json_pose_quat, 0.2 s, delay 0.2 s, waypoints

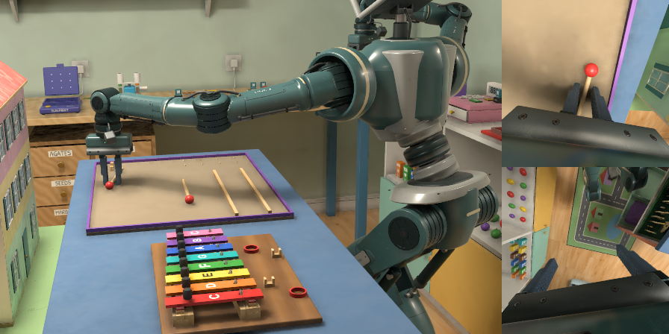R 340 -241 228, 0 0 -100, 0 100 0, 110. L 459 625 22, 1 -1 -100, 65 76 0, 22. Base. Camera -1024 1460 505, 72 -64 -26, -67 -74 -2
{"right": {"position": [0.340, -0.241, 0.228], "rotation": [0.000, 0.000, -1.000, 0.000], "gripper": 0.110}, "left": {"position": [0.459, 0.625, 0.022], "rotation": [0.005, 0.348, 0.937, -0.001], "gripper": 0.022}, "base": [0.000, 0.000, 0.000]}

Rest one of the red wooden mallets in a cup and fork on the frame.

{"right": {"position": [0.339, -0.241, 0.228]}, "left": {"position": [0.459, 0.625, 0.023], "rotation": [0.006, 0.353, 0.936, -0.001], "gripper": 0.000}}
